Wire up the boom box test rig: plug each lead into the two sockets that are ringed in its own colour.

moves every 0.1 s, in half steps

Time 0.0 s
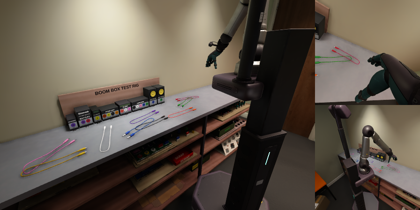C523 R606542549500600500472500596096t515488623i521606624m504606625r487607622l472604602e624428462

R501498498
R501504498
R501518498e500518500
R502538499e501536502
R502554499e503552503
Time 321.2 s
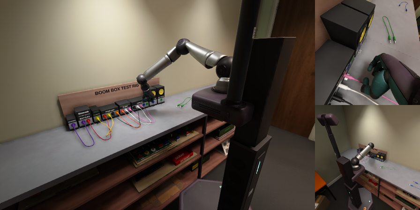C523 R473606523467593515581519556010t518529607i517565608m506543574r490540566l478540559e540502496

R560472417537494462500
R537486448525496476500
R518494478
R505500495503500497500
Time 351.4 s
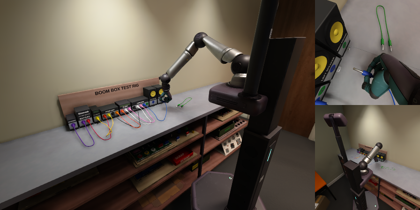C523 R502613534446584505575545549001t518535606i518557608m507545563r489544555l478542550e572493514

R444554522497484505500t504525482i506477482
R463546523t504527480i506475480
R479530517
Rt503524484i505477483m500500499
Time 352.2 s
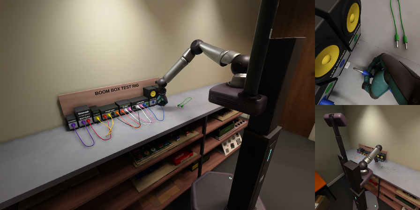C523 R495621538444583502572547551001t518535606i518557608m507546561r490544554l477543549e568504516

R500498500
R494498509498498499500
R487498519496498499500m500500501r500500501
R482500528495500497500
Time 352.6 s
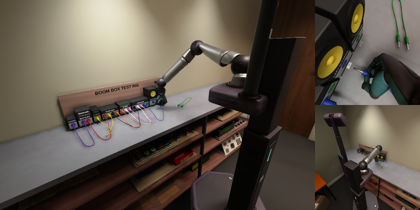C523 R493621540445583500572547551001t518535606i518557608m507545562r490544555l478542550e568505517

R481500530495500497500
R488500522
R495498511
hold
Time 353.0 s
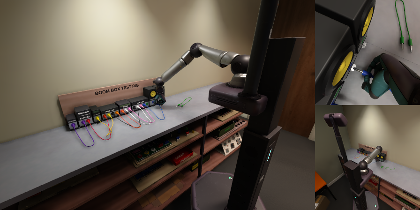C523 R491621543446584499572547550001t518535606i518557608m507545562r490544556l478542550e567509517

hold
hold
R499496502498498499500
R498496506497498497500
R496496507
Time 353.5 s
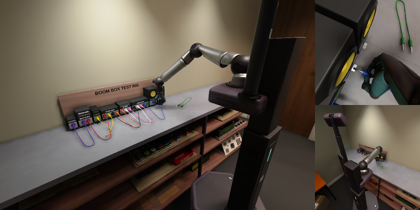C523 R491621544447585497572547551001t518535606i518557608m507545562r490544556l478542550e567509518

R496498507
R496498507
R496498507
R495498511
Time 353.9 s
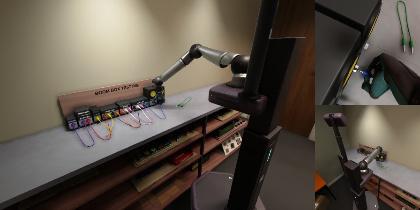C523 R490621545447585497573547550001t518535606i518557608m507545562r490544556l478542550e567511518

R492498512498502499500
R492498514
R492498514
R492498514
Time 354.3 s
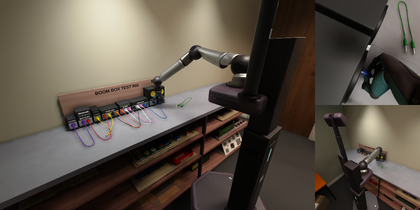C523 R488621547448585497573547549001t518535606i518557608m507545562r490544556l478542550e566513518

R492496514500502500500t501515492i503485490
R492496512498504499500t502517490i504482488
R493496511496508499500t503520488i505480486
R493494511496510499500t504523486i505478484
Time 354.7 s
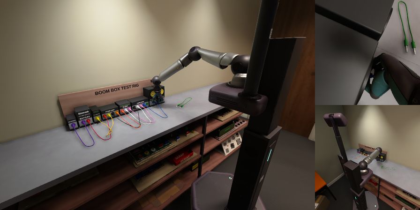C523 R487621549448586497575547546001t517536605i518557608m507545562r490544556l478542550e565515518

R492494512497510497500t505525483i506476481
R492494514497508497500t505527481i506474479
R491496516498506499500
R491494518
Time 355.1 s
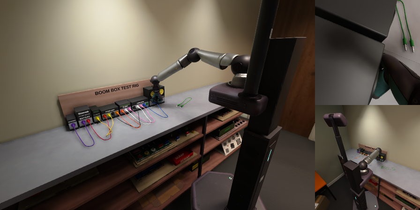C523 R486621550450586497578547542000t516536605i519557608m507545562r490544556l478542550e564517517

R491494516500502500500
R491494516500502500500
R491494516500504500500
R493494517500504500500
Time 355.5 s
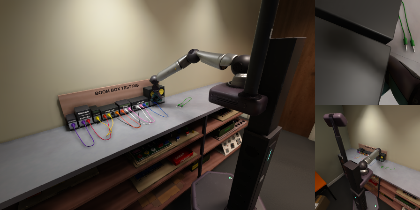C523 R485621551450587498579547540000t515537605i519558608m507545562r490544556l478542550e563519516

R491494518500504500500
hold
R494494515
R500496508505490503500
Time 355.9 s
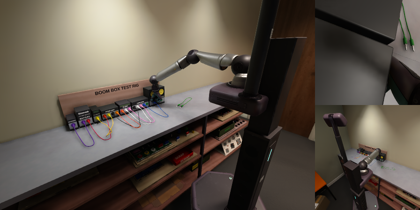C523 R485621552450587498580546539000t513537605i519558608m507545562r490544556l478542550e562520516

R504496501509482506500
R506498500509480506500
R507498498505486505500
R504498499503492503500
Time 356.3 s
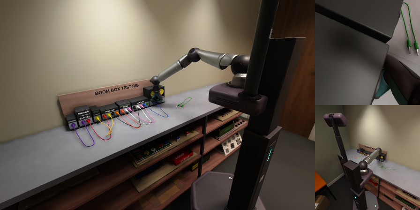C523 R485621551448585497574547548000t516537605i519558608m507545562r490544556l478542550e564517517

R504498499
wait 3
Rt502514491i503485491
Rt499500500i500499500
Rt500498500i500502500
